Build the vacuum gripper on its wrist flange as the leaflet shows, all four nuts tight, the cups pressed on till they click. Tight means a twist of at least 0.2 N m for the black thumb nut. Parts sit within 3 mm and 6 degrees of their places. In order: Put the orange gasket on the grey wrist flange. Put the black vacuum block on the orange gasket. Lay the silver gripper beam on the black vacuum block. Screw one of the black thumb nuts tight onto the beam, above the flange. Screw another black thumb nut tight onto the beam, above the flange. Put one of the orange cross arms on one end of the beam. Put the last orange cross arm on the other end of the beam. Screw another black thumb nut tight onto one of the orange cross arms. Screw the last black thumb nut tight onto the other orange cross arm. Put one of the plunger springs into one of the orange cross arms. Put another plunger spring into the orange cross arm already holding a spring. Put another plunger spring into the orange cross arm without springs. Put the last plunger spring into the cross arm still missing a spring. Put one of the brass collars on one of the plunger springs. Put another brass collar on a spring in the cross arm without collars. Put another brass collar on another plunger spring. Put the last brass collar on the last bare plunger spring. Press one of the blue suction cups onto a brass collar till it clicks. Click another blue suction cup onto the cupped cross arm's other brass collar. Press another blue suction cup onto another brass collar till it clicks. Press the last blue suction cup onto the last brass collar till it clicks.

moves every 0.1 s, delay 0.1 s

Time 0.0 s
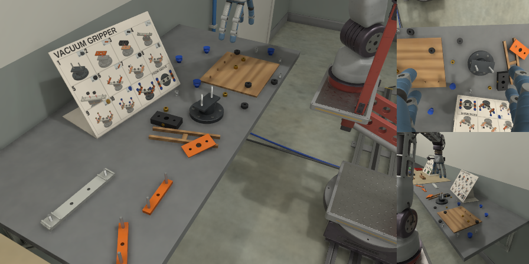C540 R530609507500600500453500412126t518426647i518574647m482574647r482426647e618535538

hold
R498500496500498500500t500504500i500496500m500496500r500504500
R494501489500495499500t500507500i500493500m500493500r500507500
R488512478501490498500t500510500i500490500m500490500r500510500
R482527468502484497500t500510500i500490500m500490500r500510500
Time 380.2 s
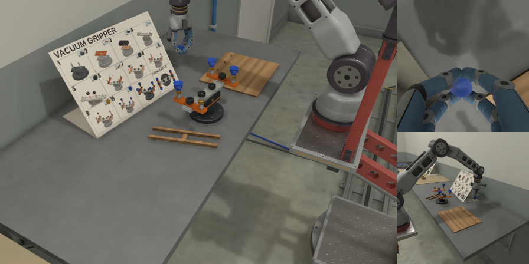C540 R481659570500600499589501545000t518493645i518506645m482506645r482491647e556559527

R512476443499485500500t500506497i500487494m500487494r500517492
R512479443499485500500t500507497i500486493
R512481442499486499500
R512483442499485499500
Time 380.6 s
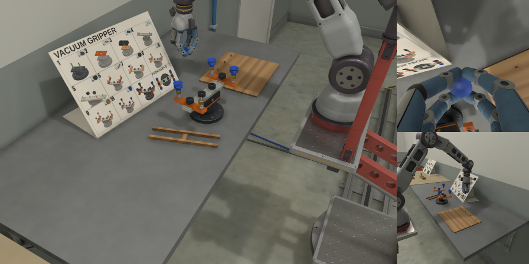C540 R486650549499600499579501561000t519493644i518505645m482506645r482491646e566547514

R512485441499485500500m500487493
R513488441499485500500
R513490440499485500500
R513492440499485499500
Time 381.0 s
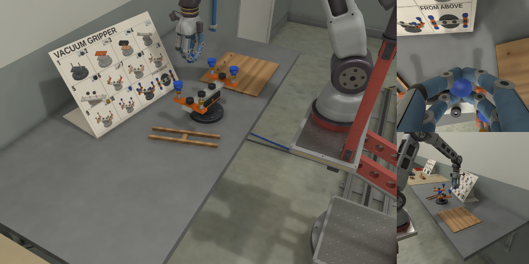C540 R492643521500600498562501579000t519493645i518505645m482505645r482491646e575540502

R513494439499486499500
R512497439499486500500
R512499440499485500500
R512500442499486499500
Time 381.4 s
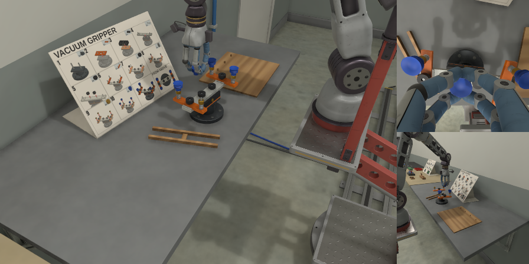C540 R497640499501600498546501589000t519493645i518505645m482505645r482491646e582536492

R512500446499487499500
R510500457499490500500
R506500471499493500500
R502500486
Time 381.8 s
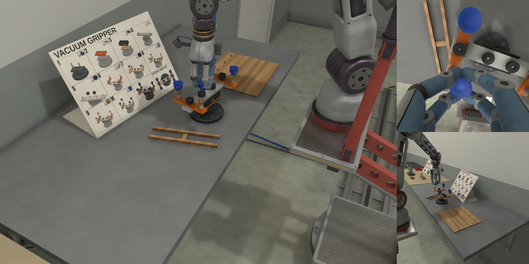C540 R503640473501600498526501597000t520493645i518505645m482506645r482491646e586535486

R501500495499499500500
Rt499503499i500492497m500492497r500513495
R500500500499500500500
Ri500491496m500492496
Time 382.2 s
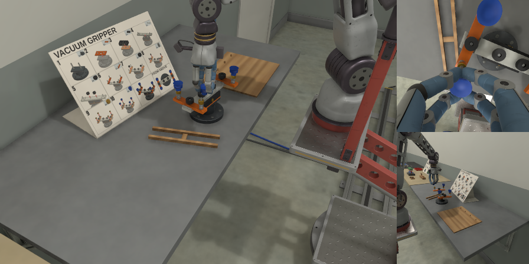C540 R504640470501600497523502597000t519493645i518505645m482506645r482491646e586535485

hold
R499500501
R495502501
R491505502
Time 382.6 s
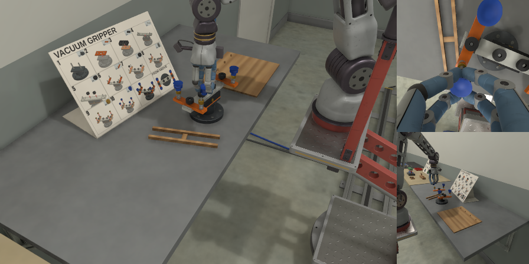C540 R504640470501600497523503597000t519493645i518506646m482506645r482491647e586535485

R493508502
R498508501
R500508500
R500507499
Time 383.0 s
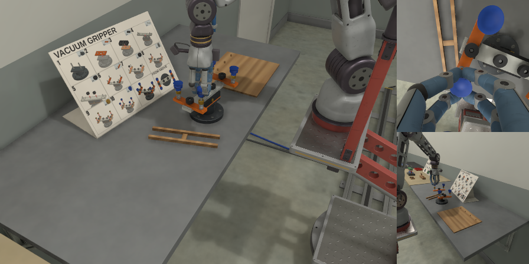C540 R501643470502600497523503597000t518493645i518506645m482506645r482491647e583536485

R500507499
R500507500
R499508501
R500507500
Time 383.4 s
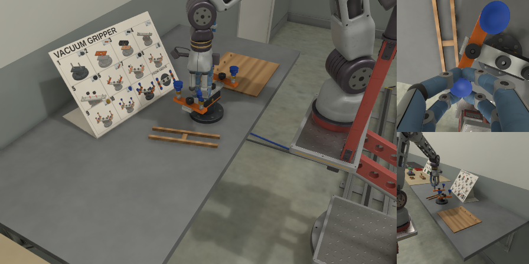C540 R501646470502600497523503597000t518493645i518506645m482506645r482491647e581536484

R500507500t500504497i500490495m500490495r500514493
Rt500505497i500488495m500488495r500516493
Rt500506497i500487494m500487494r500517492
hold
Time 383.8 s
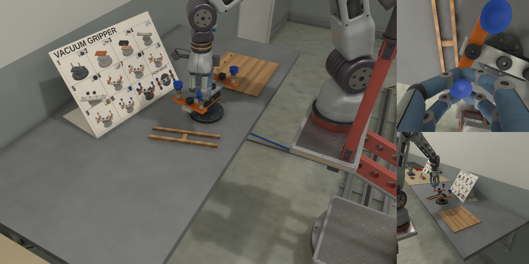C540 R502647470502600497523503597000t519493644i518505645m482505645r482492646e581536484

R499504500
R499502500
R499500500
R499499500
R499498500
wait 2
R499499500t500503498i500493497m500493497r500509496
R499500500t499500500i500499500m500499500r500501500
Rt500499500i500501500m500501500r500499500
R499501500500499500500
Rt500499500i500501500m500501500r500499500
Rt500499500i500502500m500501500r500499500
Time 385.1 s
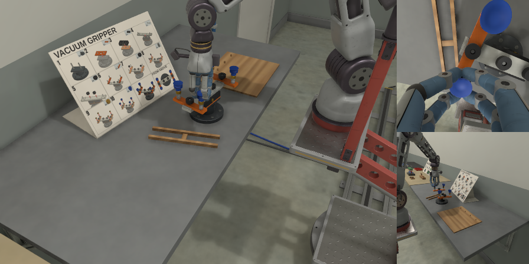C540 R501647470502600497522503597000t519492645i518506645m482507645r482490647e581536484

Rt500494500i500506500m500506500r500494500
R499500500t500487502i500514501m500513501r500488500
R499498500t499480502i500520501m500519501r500483500
R500494500500501500500t499483501i500515501m500514501r500484499
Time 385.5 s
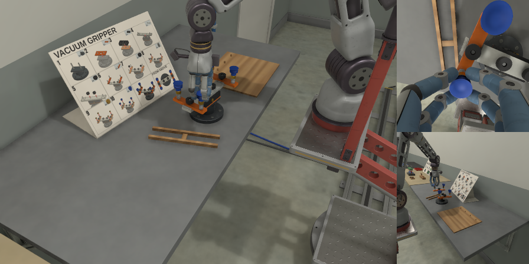C540 R501647470502600497522503598015t519483646i518515646m482515646r482483647e581537484

R501488500t500495501i500507501m500507501r500493500
R502482500t500502500i500500501m500501500r500501500
R506472500
R511462499501500500500t500502500i500499500
